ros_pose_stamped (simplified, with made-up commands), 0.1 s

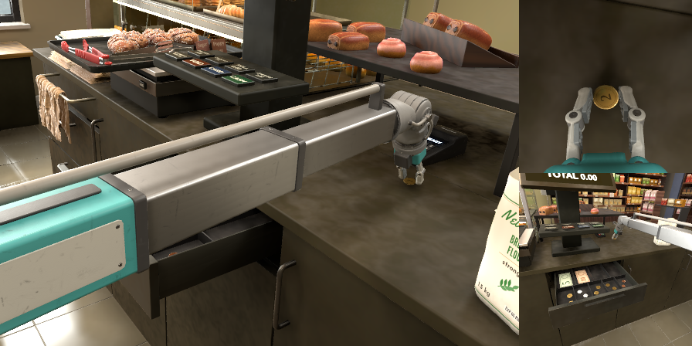R 360 -1029 1025, 17 -43 -89, -93 -36 -1, 27. Camera -363 -195 1499, 78 -47 -42, -49 -87 6
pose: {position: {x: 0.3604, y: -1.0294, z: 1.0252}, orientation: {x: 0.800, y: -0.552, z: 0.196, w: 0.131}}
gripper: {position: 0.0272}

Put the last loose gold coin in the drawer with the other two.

pose: {position: {x: 0.3536, y: -0.9988, z: 1.0259}, orientation: {x: 0.807, y: -0.542, z: 0.198, w: 0.129}}
gripper: {position: 0.0237}
